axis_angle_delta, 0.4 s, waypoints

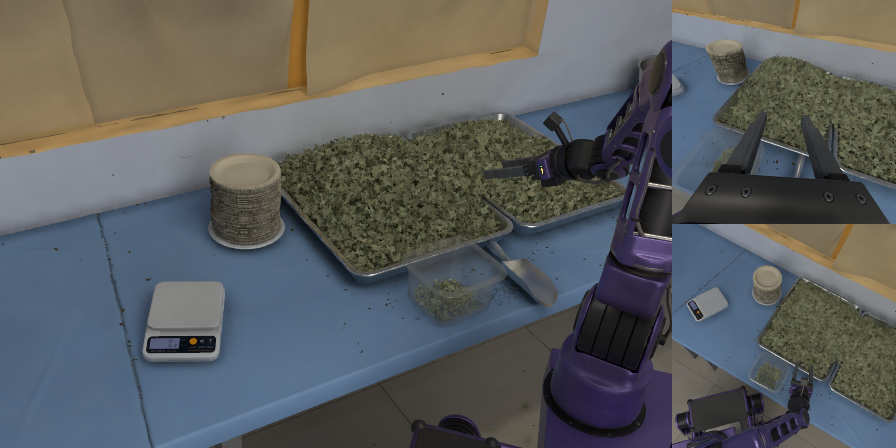R 235 -432 259, 76 -42 -49, -50 -87 -2, 50. Camera 219 919 1001, 21 -80 -56, -96 -28 4

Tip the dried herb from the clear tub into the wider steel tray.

position: 1.4 6.9 -9.2; rotation: 0.65 0.44 -0.63 19.2
